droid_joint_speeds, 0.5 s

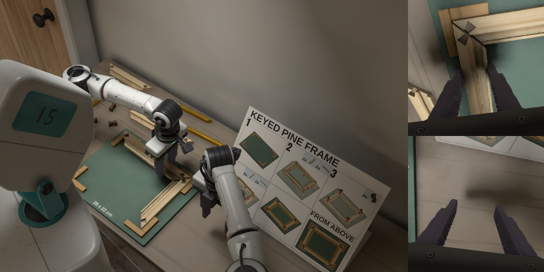R joints 101 25 -92 96 -80 91 -128, 450 -80 939, 0 0 -100, 32 -95 0, 64. L joints 87 38 -84 104 -93 102 -6, 438 188 889, -3 13 -99, -95 -32 -1, 42. Torso joints 308. Base. Camera 56 -652 2071, 35 56 -75, 84 -54 -1

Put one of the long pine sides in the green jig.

[0.00, 0.00, 0.00, 0.00, 0.00, 0.00, 0.00, 0.50, -0.03, 0.00, 0.00, -0.02, -0.02, -0.05, -0.01, 0.99, 0.000, 0.000, 0.000, 0.000]
